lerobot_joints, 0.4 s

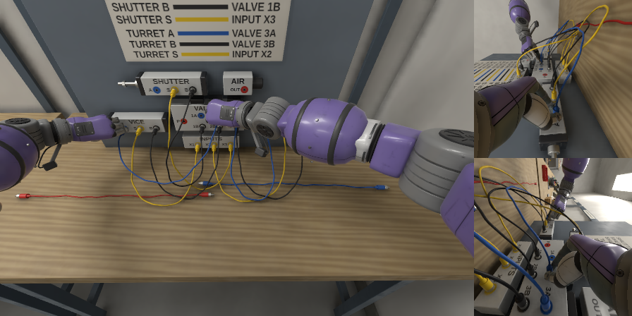R joints 98 21 -89 72 56 -9 -37, 696 54 169, 83 14 -54, -3 98 20, 0, tips 19 37 124, 16 58 126, 7 46 62, -10 43 56. L joints 89 39 -65 21 -28 64 22, 695 360 123, 83 -13 -54, 2 98 -20, 0, tips 20 -38 123, 16 -59 125, 7 -45 63, -10 -43 56. Torso joints 440. Base. Head 0 45. Camera 160 -1 527, 71 0 -70, 0 -100 0
{"right_j1.pos": 98.5, "right_j2.pos": 21.5, "right_j3.pos": -89.2, "right_j4.pos": 71.6, "right_j5.pos": 56.1, "right_j6.pos": -9.2, "right_j7.pos": -37.0, "right_grip.pos": 0, "right_thumb_x.pos": 19.3, "right_thumb_y.pos": 36.9, "right_thumb_z.pos": 123.5, "right_index_x.pos": 15.8, "right_index_y.pos": 57.7, "right_index_z.pos": 125.8, "right_middle_x.pos": 6.6, "right_middle_y.pos": 45.5, "right_middle_z.pos": 62.4, "right_ring_x.pos": -10.2, "right_ring_y.pos": 43.4, "right_ring_z.pos": 55.9, "left_j1.pos": 89.0, "left_j2.pos": 39.2, "left_j3.pos": -64.7, "left_j4.pos": 21.3, "left_j5.pos": -28.2, "left_j6.pos": 64.2, "left_j7.pos": 22.4, "left_grip.pos": 0, "left_thumb_x.pos": 20.2, "left_thumb_y.pos": -38.4, "left_thumb_z.pos": 122.7, "left_index_x.pos": 15.7, "left_index_y.pos": -59.3, "left_index_z.pos": 125.0, "left_middle_x.pos": 6.7, "left_middle_y.pos": -45.0, "left_middle_z.pos": 62.7, "left_ring_x.pos": -9.8, "left_ring_y.pos": -42.9, "left_ring_z.pos": 55.9, "t1.pos": 440.2, "forward.pos": 0.0, "left.pos": 0.0, "turn_left.pos": 0.0, "pan.pos": 0.0, "tilt.pos": 44.7}

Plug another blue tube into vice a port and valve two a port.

{"right_j1.pos": 98.1, "right_j2.pos": 21.4, "right_j3.pos": -88.4, "right_j4.pos": 71.2, "right_j5.pos": 55.4, "right_j6.pos": -9.6, "right_j7.pos": -37.0, "right_grip.pos": 0, "right_thumb_x.pos": 19.3, "right_thumb_y.pos": 40.9, "right_thumb_z.pos": 122.1, "right_index_x.pos": 16.8, "right_index_y.pos": 53.2, "right_index_z.pos": 124.3, "right_middle_x.pos": 6.6, "right_middle_y.pos": 45.5, "right_middle_z.pos": 62.2, "right_ring_x.pos": -10.2, "right_ring_y.pos": 43.5, "right_ring_z.pos": 55.9, "left_j1.pos": 93.6, "left_j2.pos": 41.4, "left_j3.pos": -87.9, "left_j4.pos": 24.4, "left_j5.pos": -6.2, "left_j6.pos": 60.6, "left_j7.pos": 18.4, "left_grip.pos": 0, "left_thumb_x.pos": 19.8, "left_thumb_y.pos": -41.9, "left_thumb_z.pos": 121.2, "left_index_x.pos": 16.2, "left_index_y.pos": -55.0, "left_index_z.pos": 123.6, "left_middle_x.pos": 6.7, "left_middle_y.pos": -45.2, "left_middle_z.pos": 63.3, "left_ring_x.pos": -9.9, "left_ring_y.pos": -42.9, "left_ring_z.pos": 55.8, "t1.pos": 439.5, "forward.pos": 0.1, "left.pos": 0.0, "turn_left.pos": 0.0, "pan.pos": 0.0, "tilt.pos": 44.7}
